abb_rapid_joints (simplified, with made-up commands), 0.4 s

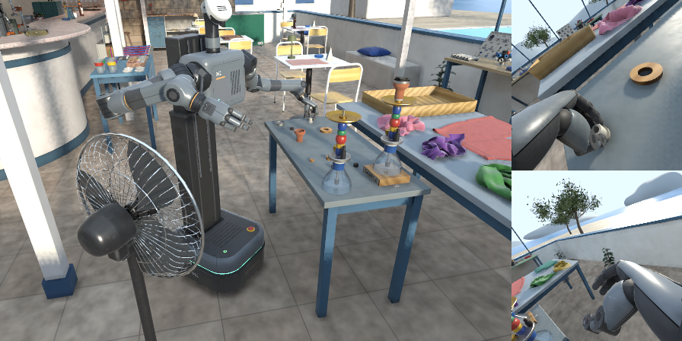R joints -40 70 51 132 95 -45 61, 477 -373 1110, 34 74 -58, 91 -42 -1, 46, tips 17 15 123, 26 78 125, 6 78 124, -13 40 67. L joints -30 47 47 63 79 -53 -35, 158 799 730, 5 -8 -100, -83 -55 0, 16, tips 17 -31 124, 25 -63 125, 6 -64 124, -13 -40 67. Torso joints 620. Base. Camera 1142 -1258 1492, -51 73 -45, 83 56 -1
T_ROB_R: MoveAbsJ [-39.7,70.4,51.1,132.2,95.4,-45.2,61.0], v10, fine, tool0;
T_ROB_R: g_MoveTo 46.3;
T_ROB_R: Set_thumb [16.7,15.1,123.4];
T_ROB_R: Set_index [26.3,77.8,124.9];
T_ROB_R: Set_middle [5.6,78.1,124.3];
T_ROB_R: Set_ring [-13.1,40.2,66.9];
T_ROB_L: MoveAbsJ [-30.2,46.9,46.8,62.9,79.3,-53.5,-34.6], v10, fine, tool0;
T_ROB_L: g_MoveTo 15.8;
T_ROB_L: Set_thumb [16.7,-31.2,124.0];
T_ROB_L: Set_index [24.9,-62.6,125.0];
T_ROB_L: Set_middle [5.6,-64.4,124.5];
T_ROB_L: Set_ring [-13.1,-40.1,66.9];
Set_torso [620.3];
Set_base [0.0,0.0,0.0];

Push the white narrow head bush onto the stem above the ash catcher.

T_ROB_R: g_MoveTo 46.6;
T_ROB_R: Set_thumb [17.0,14.6,123.5];
T_ROB_R: Set_index [25.9,78.4,124.2];
T_ROB_R: Set_middle [5.6,78.2,124.2];
T_ROB_R: Set_ring [-13.3,40.6,67.0];
T_ROB_L: MoveAbsJ [-30.7,46.9,47.1,63.8,79.2,-53.7,-34.0], v10, fine, tool0;
T_ROB_L: g_MoveTo 0.0;
T_ROB_L: Set_thumb [21.7,-68.1,105.6];
T_ROB_L: Set_index [22.9,-43.4,116.8];
T_ROB_L: Set_middle [5.6,-46.5,116.1];
T_ROB_L: Set_ring [-13.2,-40.2,61.5];
